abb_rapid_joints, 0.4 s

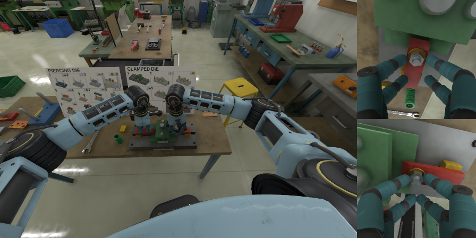R joints 63 34 -74 99 -107 95 -24, 443 -108 103, -9 1 -100, -7 -100 0, 18, tips 18 -17 130, 19 17 131, -19 7 130, -19 -7 130. L joints 73 16 -84 80 -109 92 -121, 498 47 102, 1 8 -100, -100 7 0, 27, tips 18 21 131, 19 -22 131, -19 -21 131, -19 21 131. Torso joints 751. Base. Camera 127 -22 623, 59 -18 -79, -28 -96 0
T_ROB_R: MoveAbsJ [63.1,33.6,-74.1,99.0,-107.4,95.3,-23.9], vmax, fine, tool0;
T_ROB_R: g_MoveTo 17.6;
T_ROB_R: Set_thumb [17.6,-16.9,130.4];
T_ROB_R: Set_index [18.6,16.9,130.9];
T_ROB_R: Set_middle [-18.6,7.2,130.1];
T_ROB_R: Set_ring [-18.6,-7.0,130.2];
T_ROB_L: MoveAbsJ [72.6,16.4,-83.7,79.8,-109.4,92.1,-121.0], vmax, fine, tool0;
T_ROB_L: g_MoveTo 26.7;
T_ROB_L: Set_thumb [18.2,21.3,130.7];
T_ROB_L: Set_index [18.6,-21.6,131.3];
T_ROB_L: Set_middle [-18.6,-21.4,130.7];
T_ROB_L: Set_ring [-18.6,21.2,131.0];
Set_torso [750.5];
Set_base [0.0,0.0,0.0];

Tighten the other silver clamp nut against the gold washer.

T_ROB_R: MoveAbsJ [63.1,33.6,-74.2,99.2,-107.7,95.2,-23.2], vmax, fine, tool0;
T_ROB_R: g_MoveTo 29.7;
T_ROB_R: Set_thumb [18.8,-22.3,131.4];
T_ROB_R: Set_index [18.6,21.9,130.8];
T_ROB_R: Set_middle [-18.6,20.3,131.0];
T_ROB_R: Set_ring [-18.6,-21.0,131.0];
T_ROB_L: MoveAbsJ [70.4,16.3,-80.8,80.1,-109.2,94.8,-88.1], vmax, fine, tool0;
T_ROB_L: g_MoveTo 18.0;
T_ROB_L: Set_thumb [19.2,18.5,130.8];
T_ROB_L: Set_index [18.6,-16.7,130.3];
T_ROB_L: Set_middle [-18.6,-17.0,130.7];
T_ROB_L: Set_ring [-18.6,17.2,131.0];
Set_base [0.0,-0.1,0.0];
